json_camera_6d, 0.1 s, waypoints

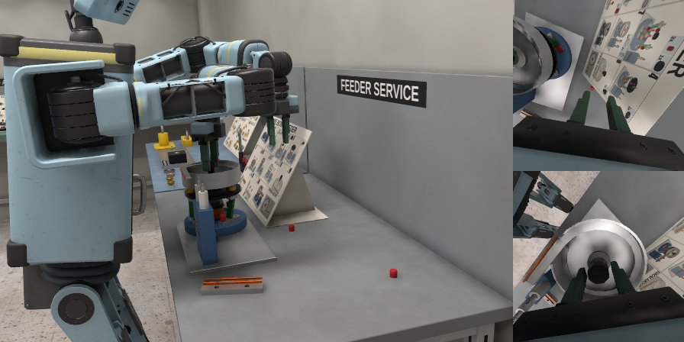R -125 -18 1311, 5 97 24, 33 -24 91, 44. L 64 -88 1355, 6 97 24, 92 -15 36, 31. Base. Camera 494, -6 -97 -24
{"right": {"position": [-0.125, -0.018, 1.311], "rotation": [-0.943, -0.031, 0.332, 0.330, -0.241, 0.913], "gripper": 0.044}, "left": {"position": [0.064, -0.088, 1.355], "rotation": [-0.389, -0.200, 0.899, 0.919, -0.148, 0.365], "gripper": 0.031}, "base": [0.000, 0.000, 0.000]}

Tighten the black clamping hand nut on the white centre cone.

{"right": {"position": [-0.125, -0.018, 1.312], "rotation": [-0.839, 0.176, -0.516, -0.542, -0.172, 0.822], "gripper": 0.044}, "left": {"position": [0.064, -0.087, 1.355], "rotation": [-0.389, -0.200, 0.899, 0.919, -0.148, 0.365], "gripper": 0.031}, "base": [0.000, -0.001, 0.000]}
